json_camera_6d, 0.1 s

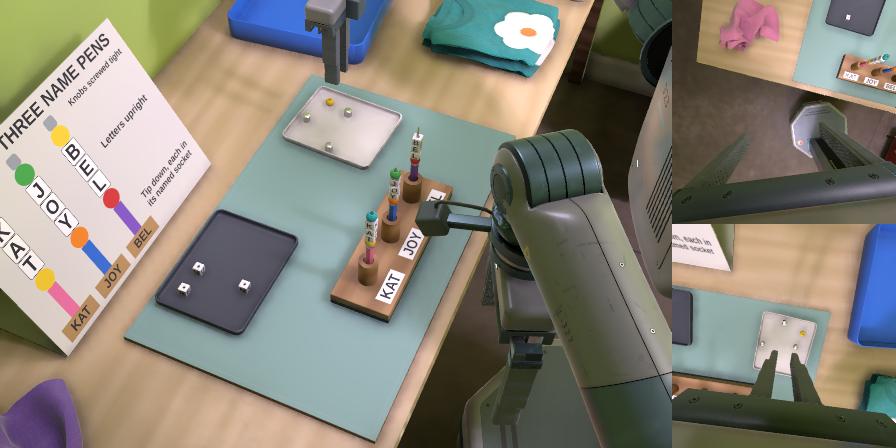R 1 -256 1458, 1 65 76, 40 -70 59, 24. L 166 130 888, 0 64 77, 3 -77 64, 128. Base. Camera 1098, 0 -64 -77
{"right": {"position": [0.001, -0.256, 1.458], "rotation": [-0.917, -0.297, 0.265, 0.398, -0.701, 0.592], "gripper": 0.024}, "left": {"position": [0.166, 0.130, 0.888], "rotation": [-0.999, -0.024, 0.023, 0.033, -0.769, 0.638], "gripper": 0.128}, "base": [0.000, 0.000, 0.000]}

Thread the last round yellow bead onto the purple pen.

{"right": {"position": [-0.010, -0.255, 1.539], "rotation": [-0.912, -0.315, 0.265, 0.411, -0.700, 0.584], "gripper": 0.024}, "left": {"position": [0.166, 0.130, 0.888], "rotation": [-0.999, -0.023, 0.024, 0.033, -0.770, 0.638], "gripper": 0.128}, "base": [0.000, 0.000, 0.000]}
